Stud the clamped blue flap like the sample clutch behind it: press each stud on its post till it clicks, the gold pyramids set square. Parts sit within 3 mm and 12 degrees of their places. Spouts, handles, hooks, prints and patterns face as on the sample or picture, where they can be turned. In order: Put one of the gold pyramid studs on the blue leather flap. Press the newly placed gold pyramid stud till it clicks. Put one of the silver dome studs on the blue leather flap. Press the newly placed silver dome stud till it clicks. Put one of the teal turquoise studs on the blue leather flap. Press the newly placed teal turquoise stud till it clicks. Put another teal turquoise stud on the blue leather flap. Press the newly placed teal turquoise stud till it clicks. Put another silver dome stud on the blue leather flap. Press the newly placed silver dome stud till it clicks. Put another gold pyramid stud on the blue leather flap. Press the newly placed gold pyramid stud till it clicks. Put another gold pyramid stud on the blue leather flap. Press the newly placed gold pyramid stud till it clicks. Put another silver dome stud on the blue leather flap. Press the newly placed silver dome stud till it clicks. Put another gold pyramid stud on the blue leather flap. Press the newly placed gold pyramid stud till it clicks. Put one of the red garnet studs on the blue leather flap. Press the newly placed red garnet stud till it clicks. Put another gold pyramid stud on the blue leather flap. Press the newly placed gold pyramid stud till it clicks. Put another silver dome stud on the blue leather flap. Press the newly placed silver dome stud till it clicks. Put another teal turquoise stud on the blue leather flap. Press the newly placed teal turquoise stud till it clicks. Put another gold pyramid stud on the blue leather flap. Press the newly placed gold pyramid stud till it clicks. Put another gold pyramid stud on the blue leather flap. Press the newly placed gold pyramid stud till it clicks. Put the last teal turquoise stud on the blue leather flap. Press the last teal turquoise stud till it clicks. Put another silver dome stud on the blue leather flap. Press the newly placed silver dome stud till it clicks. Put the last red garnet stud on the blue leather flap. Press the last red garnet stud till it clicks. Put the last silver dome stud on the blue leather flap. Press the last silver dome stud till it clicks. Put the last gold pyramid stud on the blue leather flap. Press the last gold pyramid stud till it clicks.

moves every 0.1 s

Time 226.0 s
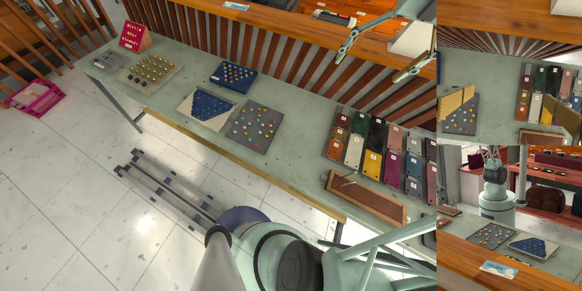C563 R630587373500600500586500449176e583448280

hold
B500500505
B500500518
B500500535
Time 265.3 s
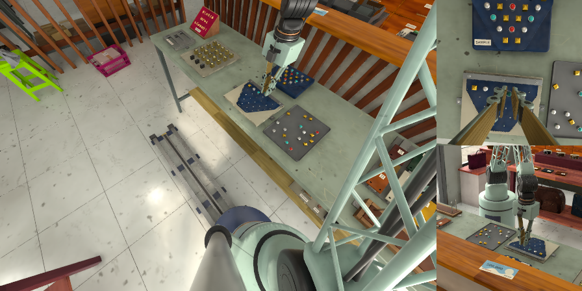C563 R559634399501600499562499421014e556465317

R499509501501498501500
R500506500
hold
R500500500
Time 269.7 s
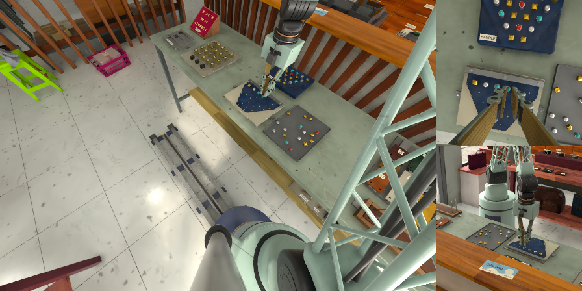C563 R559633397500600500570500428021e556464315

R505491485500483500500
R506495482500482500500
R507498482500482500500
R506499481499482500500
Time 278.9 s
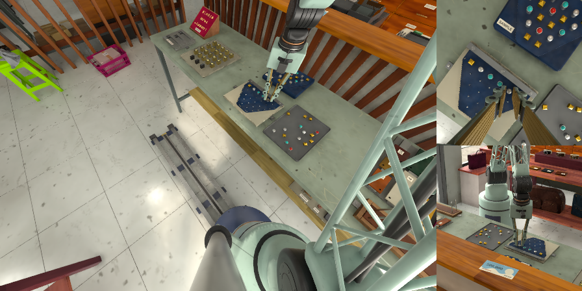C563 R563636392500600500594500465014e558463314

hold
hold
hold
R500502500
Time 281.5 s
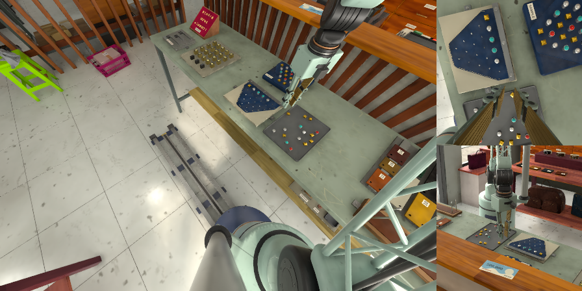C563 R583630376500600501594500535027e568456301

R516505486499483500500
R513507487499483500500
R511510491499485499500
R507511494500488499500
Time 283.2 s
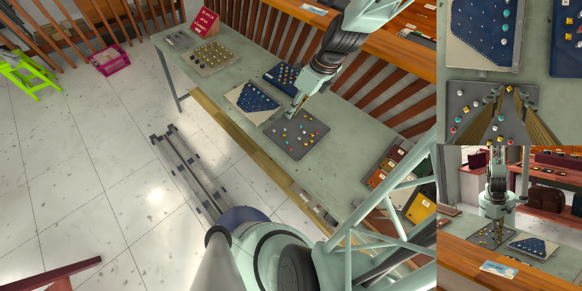C563 R589642370500600500580500560027e573460306

hold
hold
R500500500500500500473
hold
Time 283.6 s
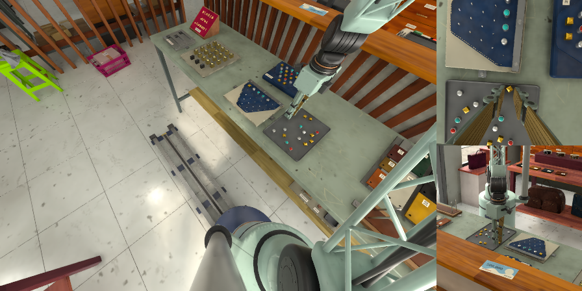C563 R589642371500600500580500560021e573460307

hold
hold
hold
hold
R500490500
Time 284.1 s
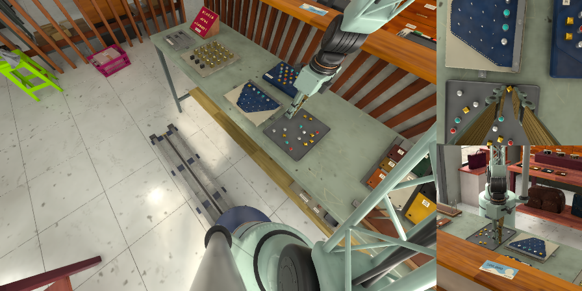C563 R589642370500600500580500560018e573460307

R498481500500501500500
R490476501500505500500
R479479504500509500500
R465482506499512500500
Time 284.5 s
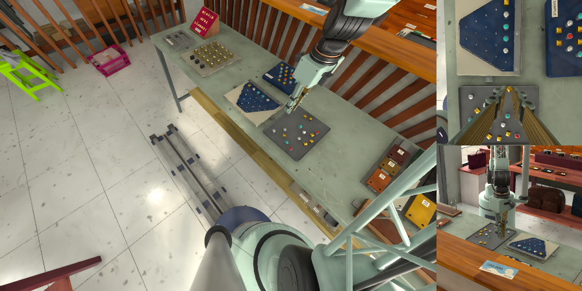C563 R583632371501600501586499551018e569455300

R454487507499514500500
R448494508500515501500
R446498508500516502500
R445501508500516502500
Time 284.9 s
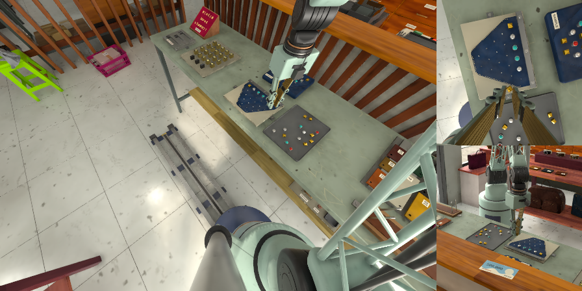C563 R560630375502600500595498530018e557454299

R446503508500515502500
R450504507501515502500
R457506506501515503500
R467509505501514503500
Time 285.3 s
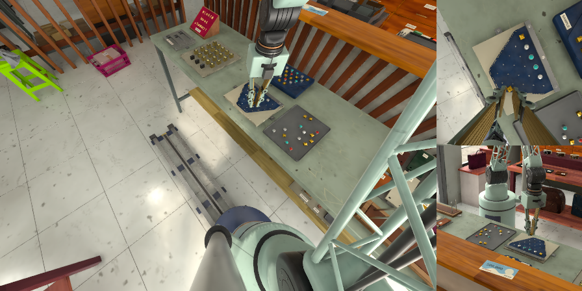C563 R541631377503600500599497510018e546455302

R477511504500511503500
R489511502500506502500
R498510500
R500507499
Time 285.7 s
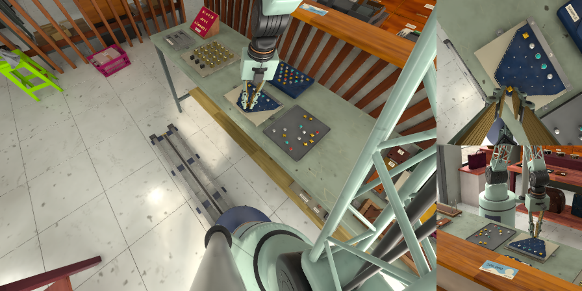C563 R535636378501600500600499499018e542458306

hold
hold
hold
R501503501
R501506501
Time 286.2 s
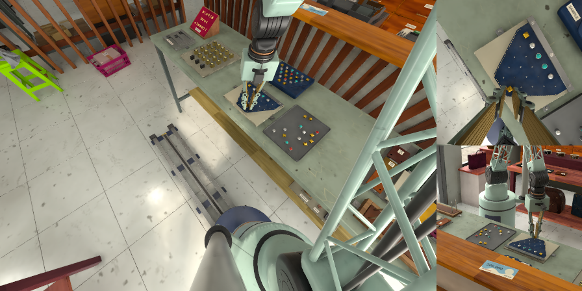C563 R535637378501600500600499499018e543458307

R500506500
R500505500
R500505500
R500505500
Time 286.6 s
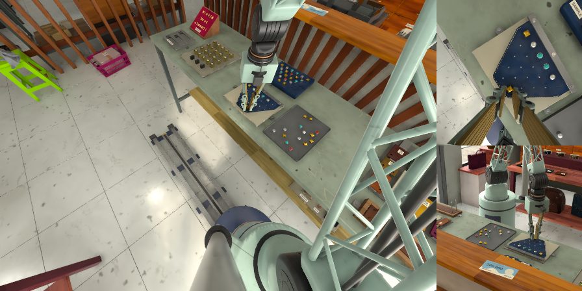C563 R535639378500600500600500499018e543460308

R500503500
hold
hold
R500502500500500500510
R500502500500500500506
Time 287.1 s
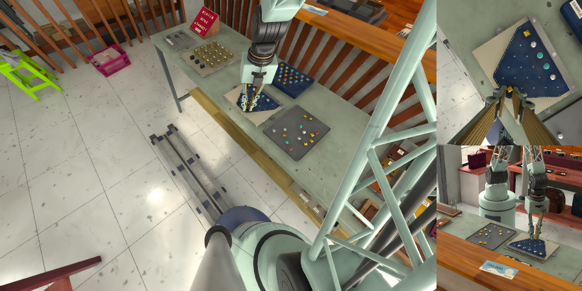C563 R535639378500600500600500499020e542460308

hold
hold
R500497500
R500491500
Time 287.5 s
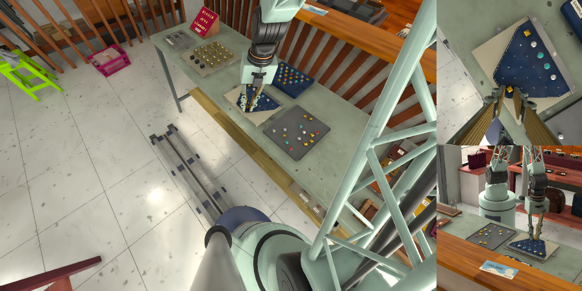C563 R535639378500600500600500499024e543460308

R500489503
R500493508
R500498508500491500500
R500500504499475500500
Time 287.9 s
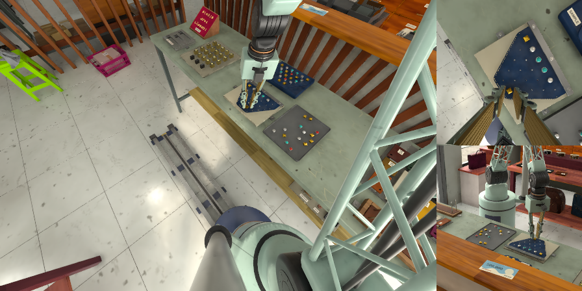C563 R535636380500600500600500505024e543459307

R500500501500464500500
R500500500500461500500
R500500499500462500500
R500500501500475500500
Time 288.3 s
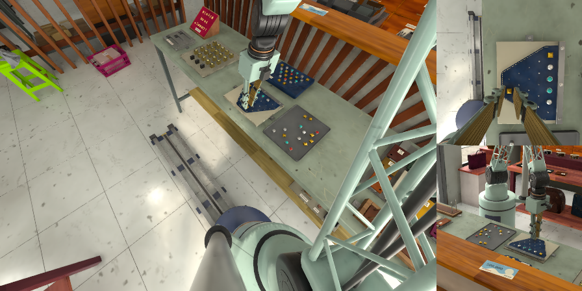C563 R535636380501600500582500557024e543459308

hold
hold
R500500500500501500476
hold
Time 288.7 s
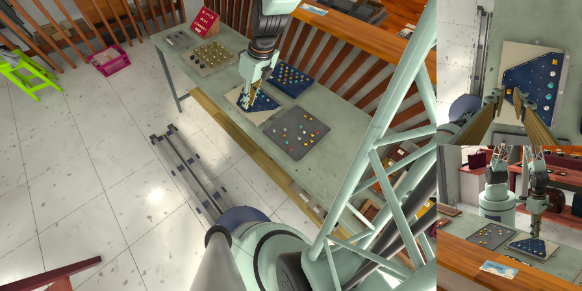C563 R535636380501600500577500563024e543459308

hold
hold
hold
hold
R500501500
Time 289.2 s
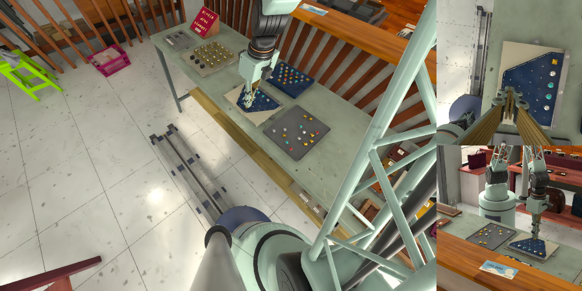C563 R535636380501600500578500563000e543459308

R500504500
R500507500
R501510500
R501512499
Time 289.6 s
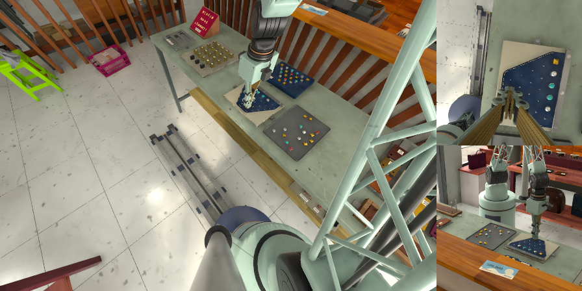C563 R535638381500600500578500563000e543460309

R501516499
R500519499
R501520499
hold
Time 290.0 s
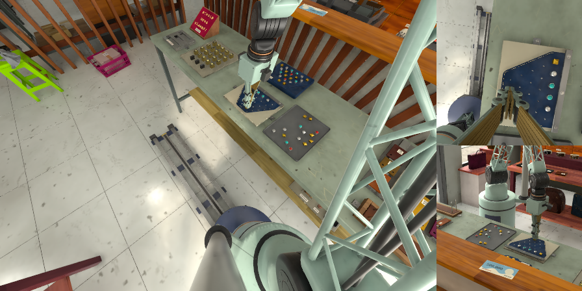C563 R535638381501600500578499563000e543460310

hold
R501505499
R502491499500500500516
R510484498500499500500
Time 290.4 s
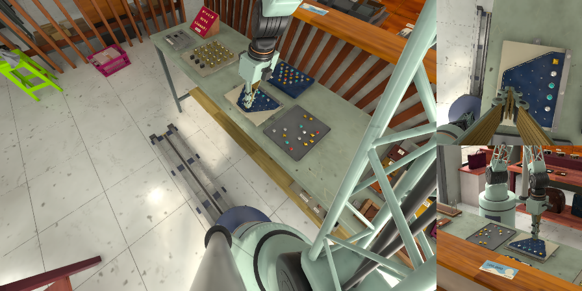C563 R535636380500600500577500563000e543459307

R520482496
R532488495500499500500
R542492492500498500500
R548495492
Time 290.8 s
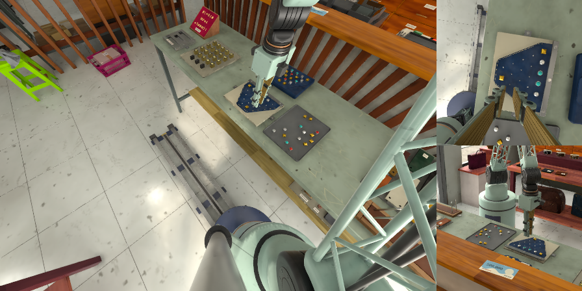C563 R549631378500600501576500565022e551455302

R550498491499499499500
R550500491499498499500
R551500491
R551500491500499498500
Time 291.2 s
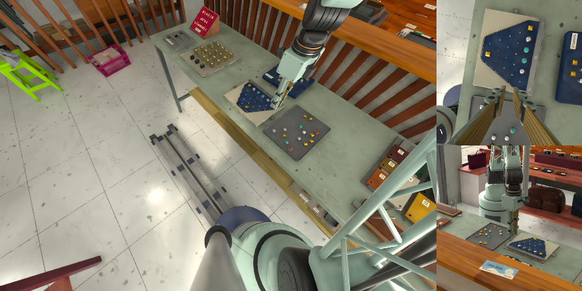C563 R571630375498600500574501567022e563454300

R550500491500498498500
R550501491
R550502491499498498500
R546505492
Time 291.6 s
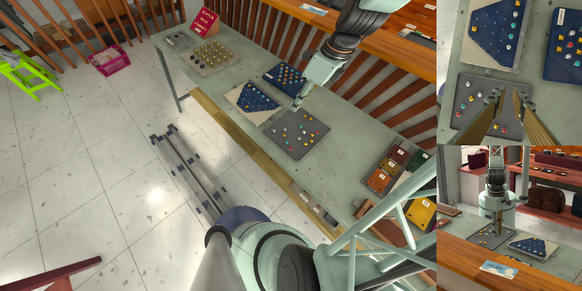C563 R590630371498600501573501568022e574455298

R540508494499499497500
R530511495500499497500
R521512497500498498500
R511511498
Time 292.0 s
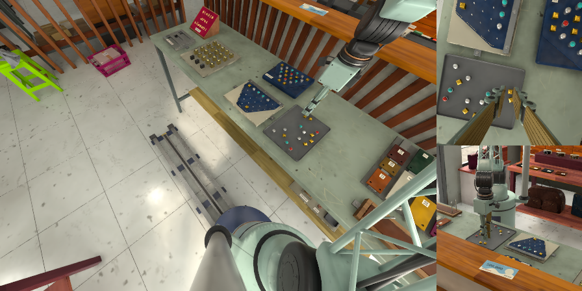C563 R607634369498600500571501570022e582457300

R503510500
hold
R500501500
hold
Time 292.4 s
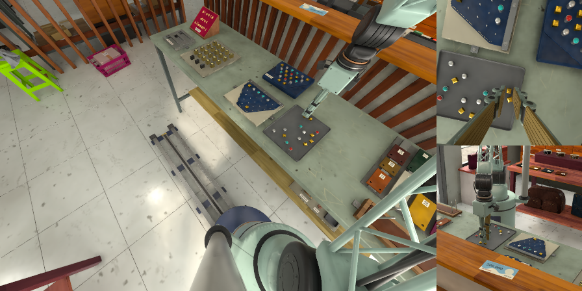C563 R608637369500600500571500571022e583459302

hold
R499506500
R499511500
R500512501
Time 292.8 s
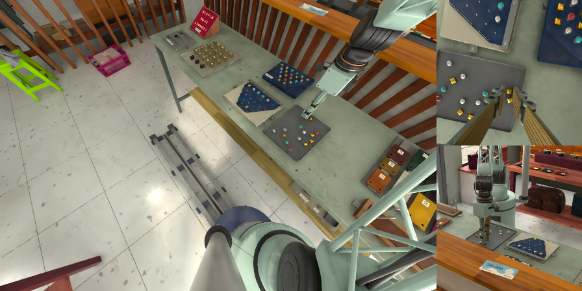C563 R607639369500600500571500571022e583460303

R500508500
R500505500
R500503500
hold
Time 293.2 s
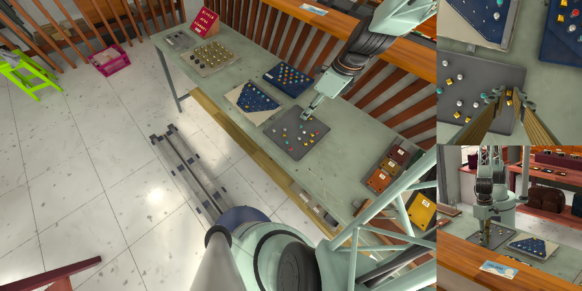C563 R607642369500600500571500571022e584461305

R500501500500500500478
hold
hold
hold
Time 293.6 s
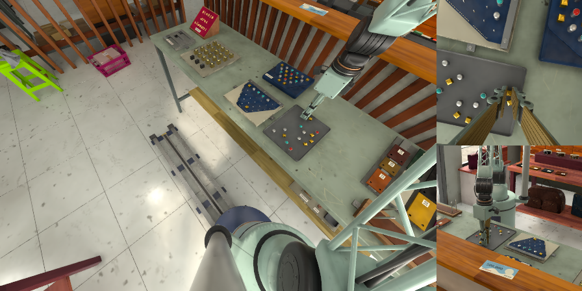C563 R607642369500600500571500571013e584461305

hold
hold
R500490500
R500480500500501500500
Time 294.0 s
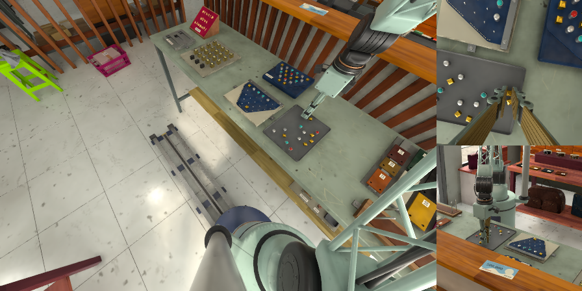C563 R607639369500600500571500571013e584460304

R497476501500506500500
R493479504500511500500
R489483505499515500500
R487488506499518500500
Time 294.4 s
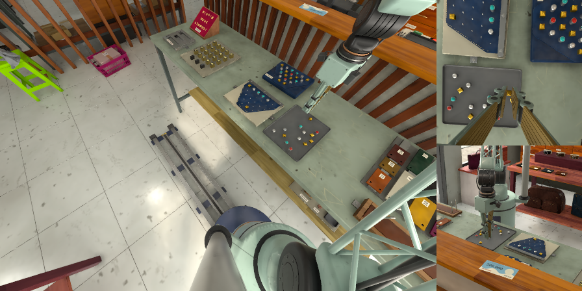C563 R604631370501600500583500556013e580456299

R485494507500519500500
R484497508500519500500
R484499508500519501500
R484500508500519501500
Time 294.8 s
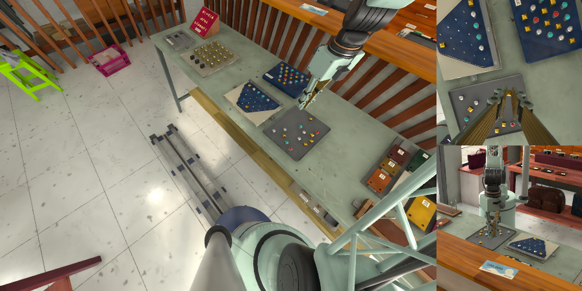C563 R597629374501600499596500529013e575456299

R483500508501519501500
R483500508501519500500
R484500507501518500500
R484500507500518501500
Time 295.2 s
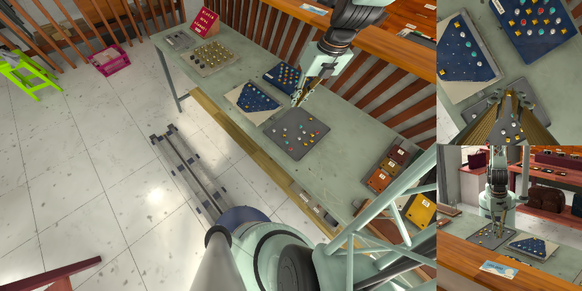C563 R590629377501600500600499501013e572456301

R484500507500519501500
R484500508500519501500
R484500508501519501500
R484501508501518501500
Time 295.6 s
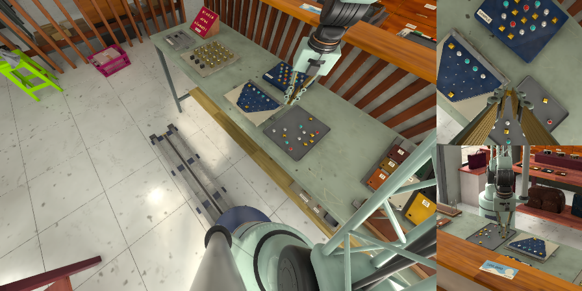C563 R582629380500600500596500472013e568457303

R483500508500518500500
R484500508500519500500
R484501508500519501500
R484503507501518501500
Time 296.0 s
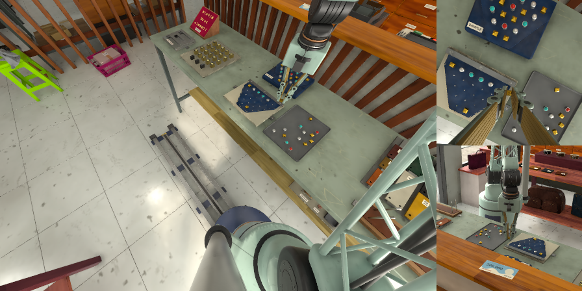C563 R575630383501600499584499445013e564458305

R485505507501518501500
R487506506501518501500
R491508505500517501500
R493509503500514501500
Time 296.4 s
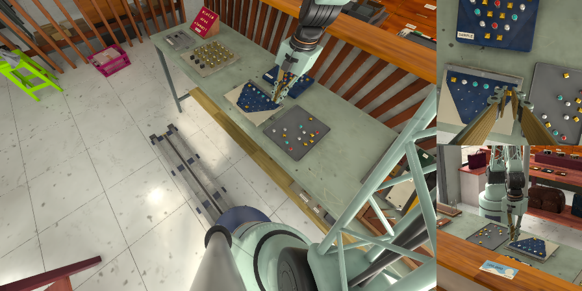C563 R570633386500600500566500425013e562459308

R496510502500507500500
R499510500501502500500
hold
hold
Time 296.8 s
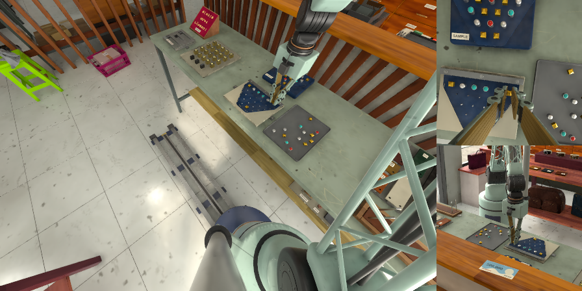C563 R570636386500600500563500423013e562461311

hold
hold
R500504500
R499506500
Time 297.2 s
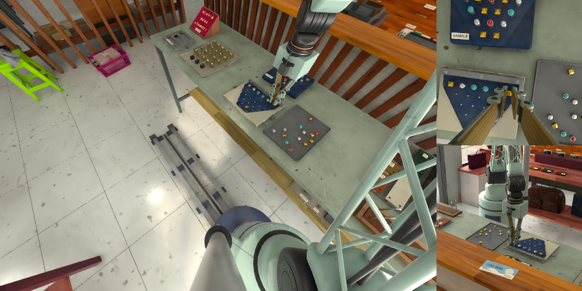C563 R570637386500600500563500423013e562461311

R499507500
R500505499
R500505500
R500504500
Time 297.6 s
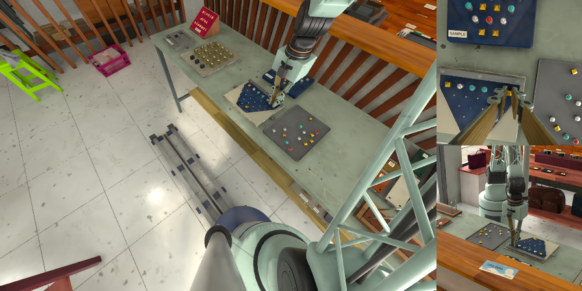C563 R569639386500600500563500423013e562462312

R500503500
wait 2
R500502500499500500510
R500503500499500500506
hold
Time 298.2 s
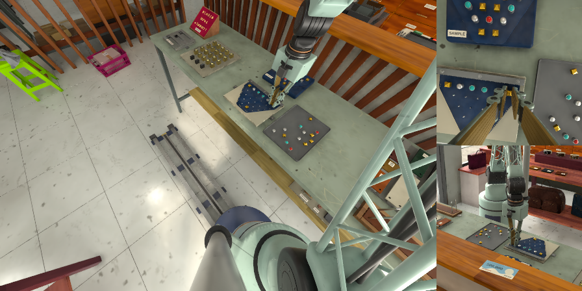C563 R569640386500600500563500423019e562463313

R500501500
R500496500
R500490500
R500488500
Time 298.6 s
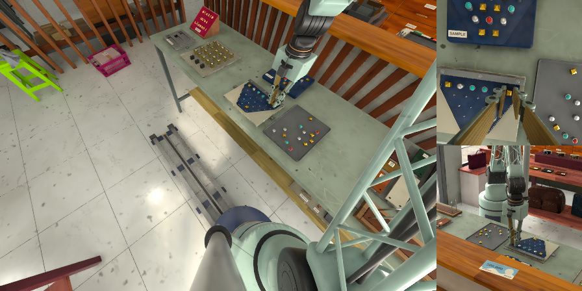C563 R569638386500600500563500423019e562462312

R499493499
hold
hold
R500500500500500500481
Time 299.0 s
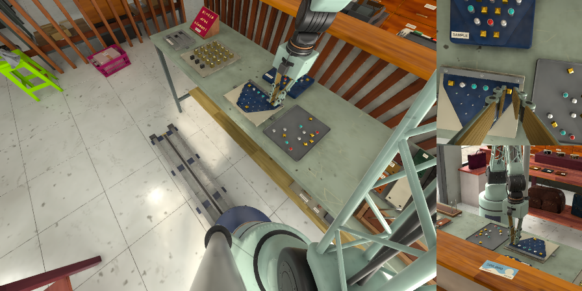C563 R569636386500600500563500423019e562461311

hold
hold
hold
hold
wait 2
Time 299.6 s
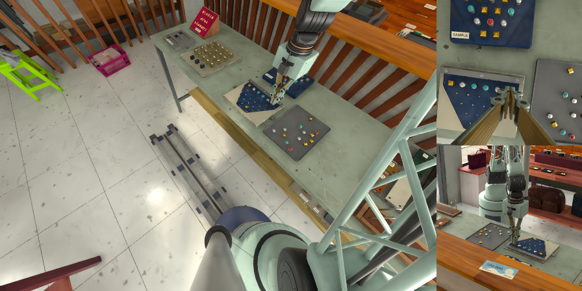C563 R569636386500600500563500423000e561461311

hold
R500501500
R500504500
R500508500
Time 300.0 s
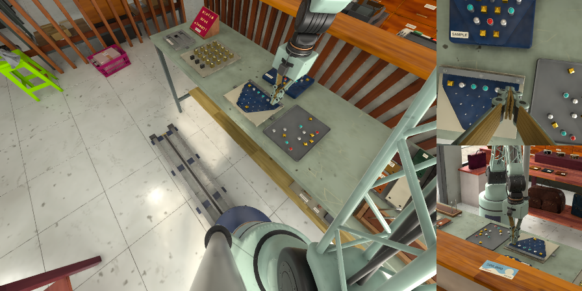C563 R569637386500600500563500423000e562461311

R500510500
R500512500
R499516500
R500520500
R500521500
